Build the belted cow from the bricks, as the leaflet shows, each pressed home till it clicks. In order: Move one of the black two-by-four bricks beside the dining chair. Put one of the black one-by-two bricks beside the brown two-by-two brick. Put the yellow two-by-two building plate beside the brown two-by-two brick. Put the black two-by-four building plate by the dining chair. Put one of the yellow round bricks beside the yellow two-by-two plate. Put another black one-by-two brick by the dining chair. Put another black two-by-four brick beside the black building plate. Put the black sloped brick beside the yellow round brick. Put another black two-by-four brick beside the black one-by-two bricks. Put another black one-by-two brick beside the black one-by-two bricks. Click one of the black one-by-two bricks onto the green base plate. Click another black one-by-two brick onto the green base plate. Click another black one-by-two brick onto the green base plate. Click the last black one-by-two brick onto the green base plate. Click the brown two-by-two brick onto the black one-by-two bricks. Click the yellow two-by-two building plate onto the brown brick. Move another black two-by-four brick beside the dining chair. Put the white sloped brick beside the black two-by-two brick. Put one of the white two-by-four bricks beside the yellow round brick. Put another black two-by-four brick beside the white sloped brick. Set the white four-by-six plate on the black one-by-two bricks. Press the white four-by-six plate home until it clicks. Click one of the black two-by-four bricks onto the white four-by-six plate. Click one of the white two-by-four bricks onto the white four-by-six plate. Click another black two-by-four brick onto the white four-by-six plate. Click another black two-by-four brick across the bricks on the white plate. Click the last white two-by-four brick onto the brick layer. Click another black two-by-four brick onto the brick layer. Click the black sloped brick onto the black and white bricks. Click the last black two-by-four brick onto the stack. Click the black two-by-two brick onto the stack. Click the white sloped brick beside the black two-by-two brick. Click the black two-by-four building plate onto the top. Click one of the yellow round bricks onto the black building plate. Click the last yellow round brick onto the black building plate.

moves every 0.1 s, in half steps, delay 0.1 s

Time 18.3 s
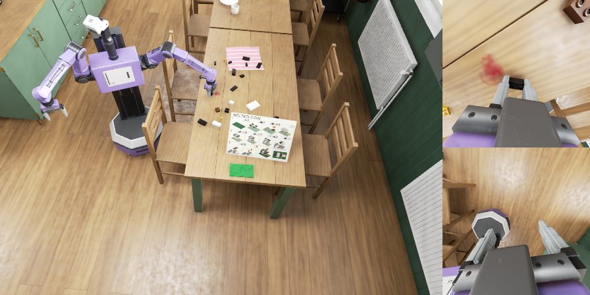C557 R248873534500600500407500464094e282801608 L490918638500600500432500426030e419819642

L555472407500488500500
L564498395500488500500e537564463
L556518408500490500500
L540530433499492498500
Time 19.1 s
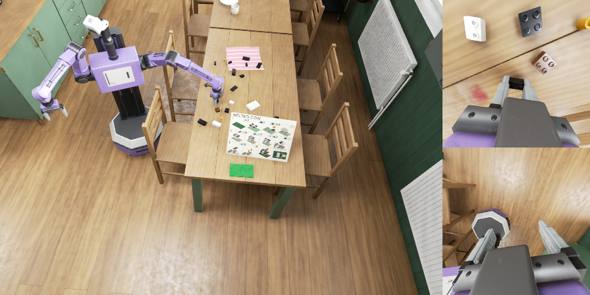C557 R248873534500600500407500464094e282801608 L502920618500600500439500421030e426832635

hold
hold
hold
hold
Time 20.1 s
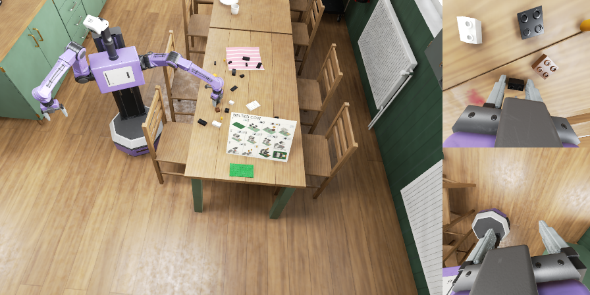C557 R248873534500600500407500464094e282801608 L502921618500600500439500421043e427833635

L500468503
L499444506500498500508
L497428527500486500500
L495432551500472500500
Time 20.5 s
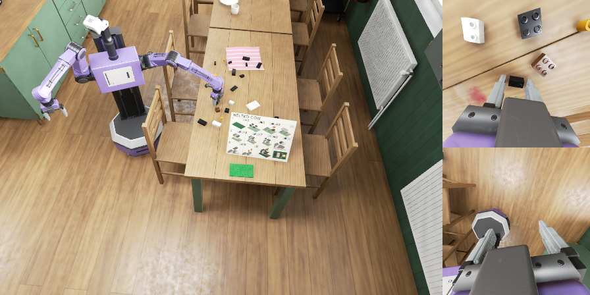C557 R248873533500600500407500464094e282801608 L502918618500600500439500421043e426831635

L494452576500460500500
L494474589500452500500e486470518
L492492596501450502500
L492498596501448502500
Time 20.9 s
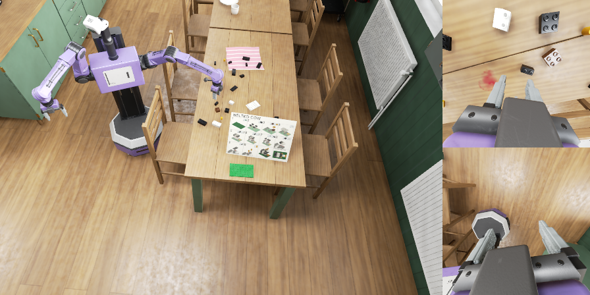C557 R248873534500600500407500464094e282801608 L501909629500600499457500410051e423824639

L492500596500448500500
L493500598500448500500
L491502599500448500500
L491502599500448500500
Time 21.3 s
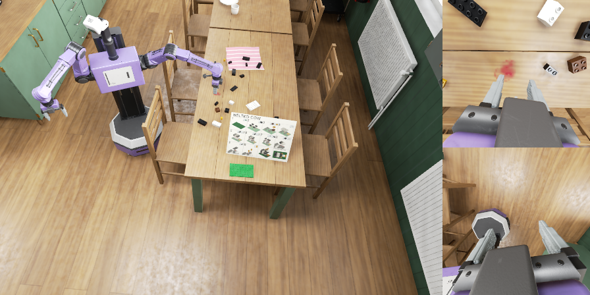C557 R248873534500600500407500464094e282801608 L500909642500600499480499402051e423822642

L491502599501448502500
L492502596501448502500e508498517
L492500596500448500500
L492502596502448499500
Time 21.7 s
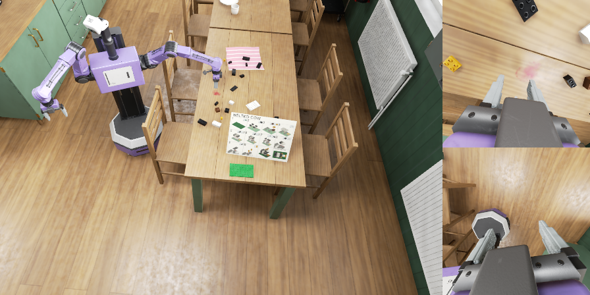C557 R248873534500600500407500464094e282801608 L499909658500600499508499400051e424820646

L493502598502448499500
L491502599503448500500
L493502598500448500500
L493502598500448500500
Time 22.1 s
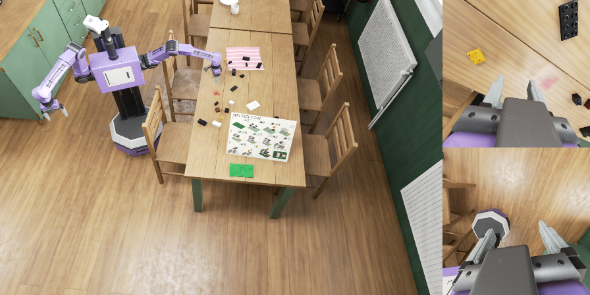C557 R248873534500600500407500464094e282801608 L498910675500600500539500408051e426820650

L493502598500448500500
L492502596500450500500
L493508588500454500500e521514524
L493514575500460500500e521518522
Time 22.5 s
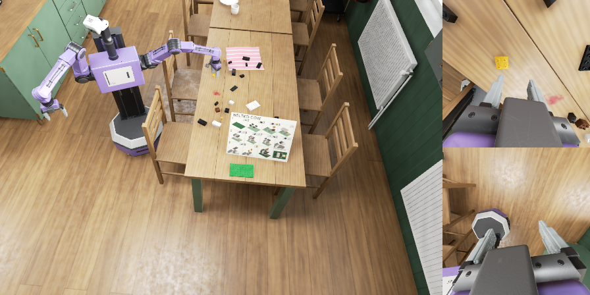C557 R248873534500600500407500464094e282801608 L497910690500600500562500422051e429821656

L495514551e516516511
Le508508507
L497504510502494499500
hold
